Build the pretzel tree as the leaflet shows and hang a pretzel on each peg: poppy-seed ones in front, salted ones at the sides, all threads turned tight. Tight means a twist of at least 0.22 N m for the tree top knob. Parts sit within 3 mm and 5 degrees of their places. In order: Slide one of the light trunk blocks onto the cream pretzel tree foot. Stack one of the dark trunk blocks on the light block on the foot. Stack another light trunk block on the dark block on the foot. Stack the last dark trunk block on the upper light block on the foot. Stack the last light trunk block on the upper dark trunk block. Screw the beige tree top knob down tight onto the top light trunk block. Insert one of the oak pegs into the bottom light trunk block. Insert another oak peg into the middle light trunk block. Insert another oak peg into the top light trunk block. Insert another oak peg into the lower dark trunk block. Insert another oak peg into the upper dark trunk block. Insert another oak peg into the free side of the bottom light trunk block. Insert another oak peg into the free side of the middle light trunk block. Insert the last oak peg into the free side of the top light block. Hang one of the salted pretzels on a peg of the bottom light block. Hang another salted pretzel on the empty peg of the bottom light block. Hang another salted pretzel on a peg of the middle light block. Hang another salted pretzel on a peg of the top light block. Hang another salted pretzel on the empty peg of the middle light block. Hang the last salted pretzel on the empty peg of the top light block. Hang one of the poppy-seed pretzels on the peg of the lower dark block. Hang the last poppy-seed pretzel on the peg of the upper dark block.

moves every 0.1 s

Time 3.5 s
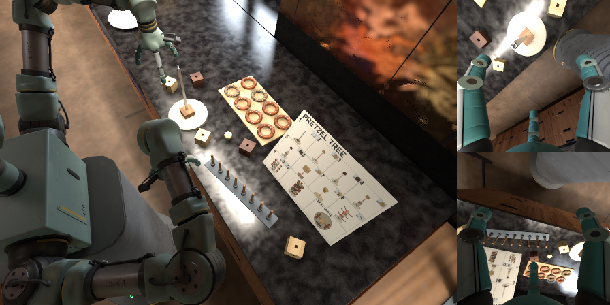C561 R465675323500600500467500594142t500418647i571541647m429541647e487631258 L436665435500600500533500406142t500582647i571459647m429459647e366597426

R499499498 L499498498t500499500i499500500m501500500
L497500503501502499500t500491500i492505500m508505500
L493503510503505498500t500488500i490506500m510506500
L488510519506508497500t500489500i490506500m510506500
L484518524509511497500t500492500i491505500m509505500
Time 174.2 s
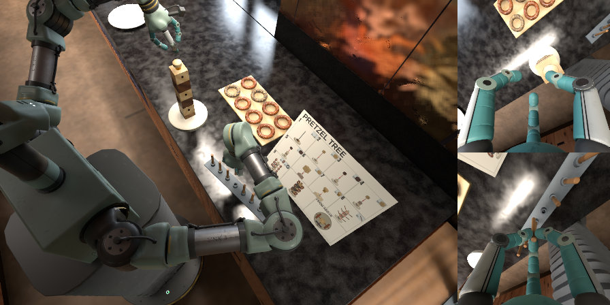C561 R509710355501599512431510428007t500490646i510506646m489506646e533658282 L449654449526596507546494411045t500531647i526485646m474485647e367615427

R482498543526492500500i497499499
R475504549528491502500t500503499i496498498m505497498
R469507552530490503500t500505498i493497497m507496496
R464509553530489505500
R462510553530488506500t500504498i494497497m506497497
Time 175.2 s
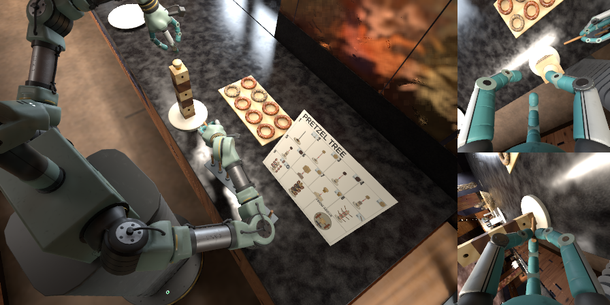C561 R479717403467554578449559438006t500490646i509506646m489506646e521698292 L449654449526596507546494411045t500531647i526485646m474485647e367615427

R471513534518486508500
R478510527514489507500i492496496
R483507520511492505500t500506497i491496496m510495495
R490503511507495503500t500507497i490495495m511495494
hold
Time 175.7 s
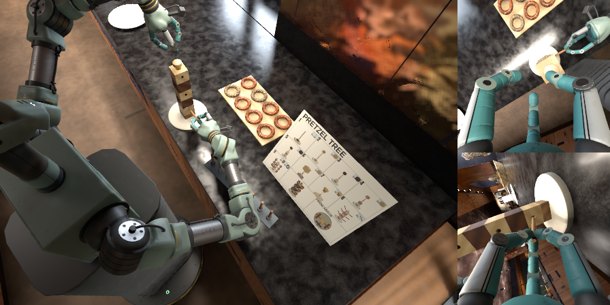C561 R469721415450533580453567442005t500490646i509505646m489506646e513707299 L449654450526596507546494411045t500531647i526485646m474485647e367615427

Rt500506497i491495495m510495495
R499499498
Rt500505498i492497496m508496496
Rt500504498i493497496
Ri493497497m507497496
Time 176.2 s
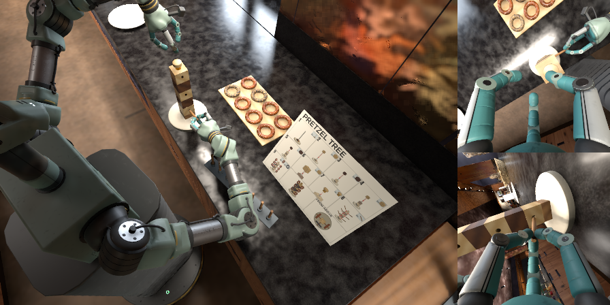C561 R468721415449532580453567443005t500490646i509505646m489506646e513708299 L449654450526596507546494411045t500531647i526485646m474485647e367615427

Rt500504498i494497497
Ri494498497m507497497
Rt500503498
hold
hold
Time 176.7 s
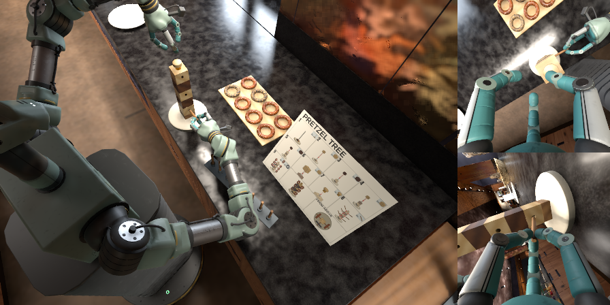C561 R468721416449532580453567443006t500490646i509506646m489506646e513708300 L449654450526596507546494411045t500531647i526485646m474485647e367615427

Rt500504498i494497497m508497496
Rt500505498i493496496m509496495
R500498498i492496496
hold
hold
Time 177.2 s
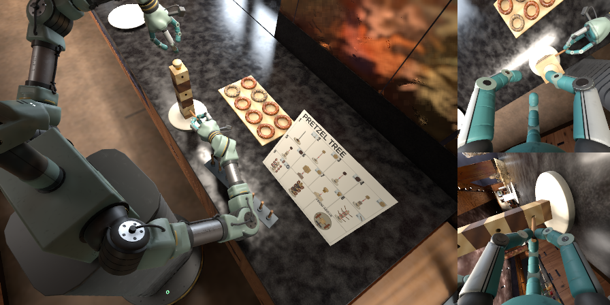C561 R469721415449532580453567443005t500490646i509505646m490506646e513708299 L449654450526596507546494411045t500531647i526485646m474485647e367615427

Ri492497496
hold
Rt500504498i493497496m508497496
R498499499m507497496
R498499500i493498497
R497500501
R497500502t500505498i493497496m509496496
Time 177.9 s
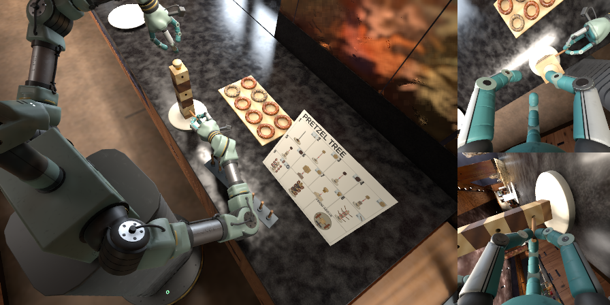C561 R468721416449532580453567443006t500490646i509506646m489506646e513708300 L449654450526596507546494411045t500531647i526485646m474485647e367615427

R496500503
R496501504
R496501504500501500500
R495501504t500504498i493497497m507496496
R495500503t500503498i494497497m507497496
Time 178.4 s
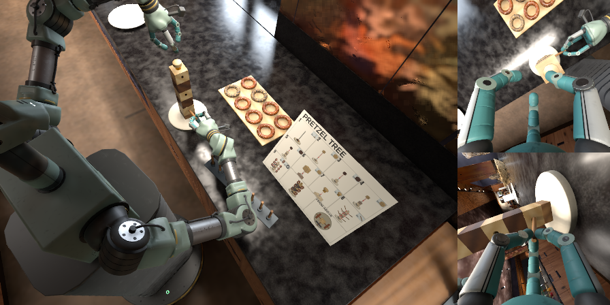C561 R467723418450532580452567443006t500491646i509506646m490506646e511708302 L449654450526596507546494411045t500531647i526485646m474485647e367615427

R496500504i494498498
R497501504m506497497
R496501504t500504498i493497496m508496496
R496501503t500505498i492496496
R496500503
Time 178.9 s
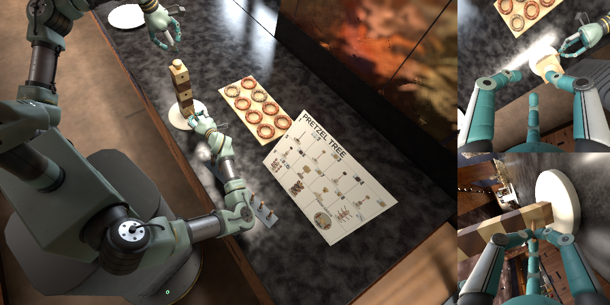C561 R465724420450532580452567443006t500490646i509505646m489506646e510709304 L449654450526596507546494411045t500531647i526485646m474485647e367615427

R497500503i492497496m509496495
R497500503
R497500502t500504498i493497496m508497496
hold
R499498498t500503498i494498497m507497497
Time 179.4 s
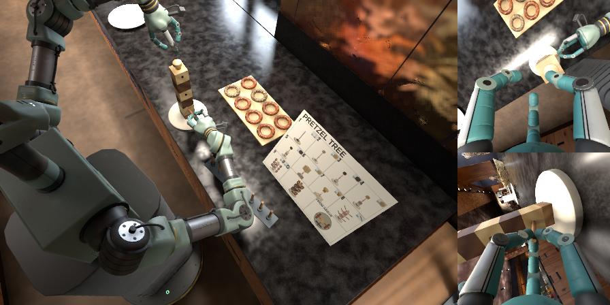C561 R464724422450532580452567443005t500490646i509506646m490506646e509709306 L449654449526596507546494411045t500531647i526485646m474485647e367615427

hold
hold
hold
hold
hold
Rt500489500i509505500m491505500
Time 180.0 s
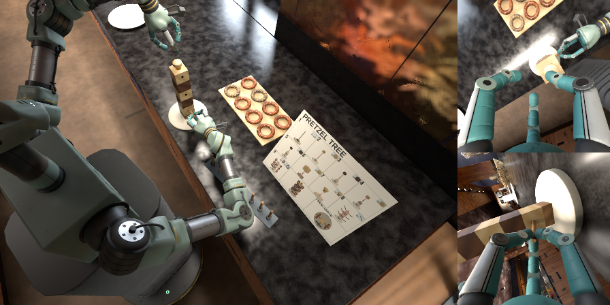C561 R464724422450532580452567443006t500490646i509506646m489506646e509709306 L449654450526596507546494411045t500531647i526485646m474485647e367615427

Rt500489498i508505499m492505499
Rt500489498i508505499m492505499
Rt500495500i506504500m494503500
Rt500499502i503501501m498501501
Ri501500501m500500501
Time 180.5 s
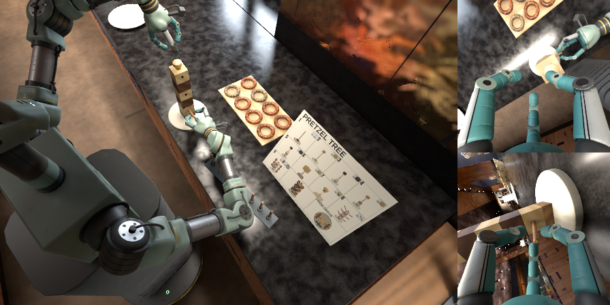C561 R464724422450532580452567443029t500478645i519511646m480511646e509709306 L449654450526596507546494411045t500531647i526485646m474485647e367615427

Ri499499501m502499501
Rt500501501
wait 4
R501497495
R504495491
R508493485499500499500
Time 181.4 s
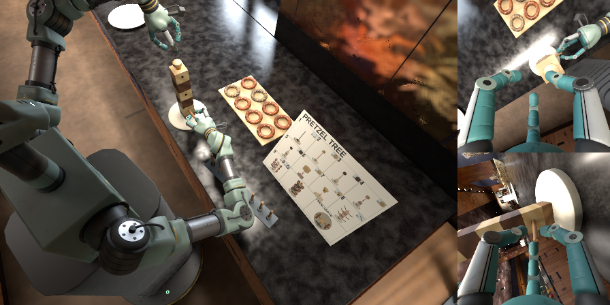C561 R465724421450532580452567443026t500479647i518510646m482510646e510709305 L449654450526596507546494411045t500531647i526485646m474485647e367615427

R511492481498500499500
R514490474495500497500
R517489468492500495500
R520488462487500492500
R522488459483500490500
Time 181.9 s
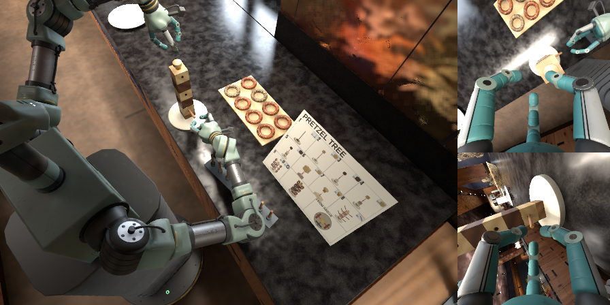C561 R472720409452543577456564437025t500479647i518510646m482510646e518702296 L449654450526596507546494411045t500531647i526485646m474485647e367615427

R524487456478500488500
R524487453475500486500
R525486452473500485500
R525486452472500484500
R525486452472501484500
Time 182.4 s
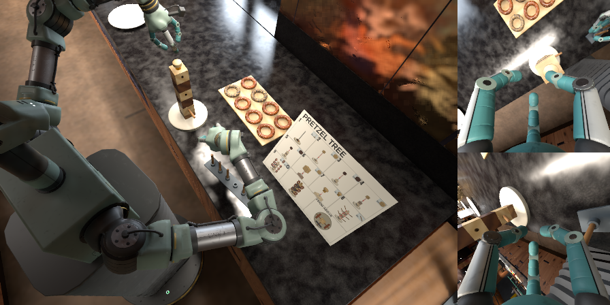C561 R484716388466577554467544417025t500479647i518510646m482510646e529678290 L449654449526596507546494411045t500531647i526485646m474485647e367615427

R525487452472501484500
R524490452472500484500
R523493454473500484500
R521496459476500486500
R518498465479501488500
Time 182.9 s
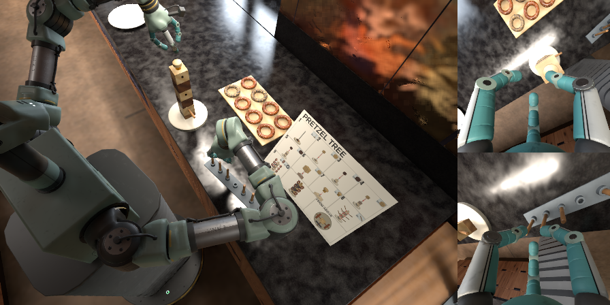C561 R496713366489598518473515405025t500479647i518510646m482510646e532657291 L449654449526596507546494411045t500531647i526485646m474485647e367615427

R514500472483500490500
R510501478487500492500
R506501487492500495500
hold
R500499498
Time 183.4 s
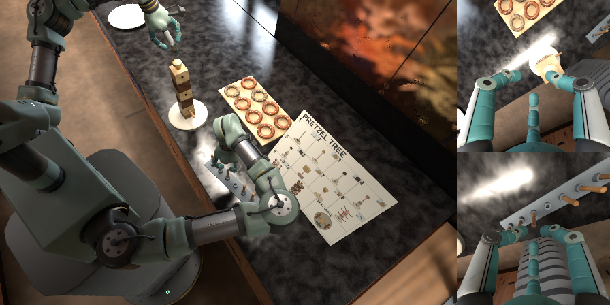C561 R501714357500600500473500404025t500479647i518510646m482510646e531651293 L449654450526596507546494411045t500531647i526485646m474485647e367615427

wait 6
R499499500
hold
hold
hold
R499505499
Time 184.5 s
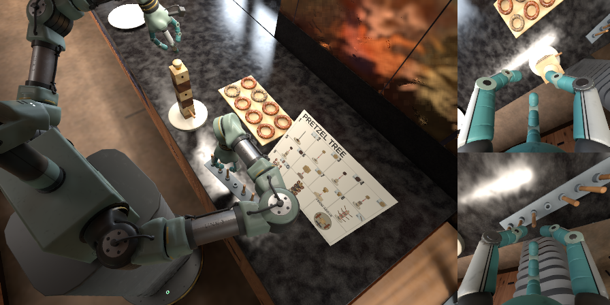C561 R501714357500600500474500404025t500479647i518510646m482510646e531651293 L449654450526596507546494411045t500531647i526485646m474485647e367615427

R499511499
R500517499
R500519499
R500518499
R499516498
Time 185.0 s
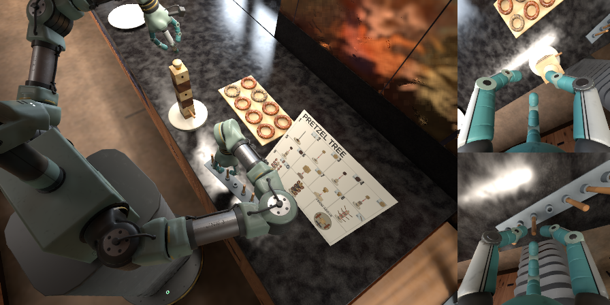C561 R501722357500600500474500404025t500479647i518510646m482510646e531655294 L449654450526596507546494411045t500531647i526485646m474485647e367615427

R499512499
R499509498
R499505499
hold
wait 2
Rt500505500i494496500m507496500
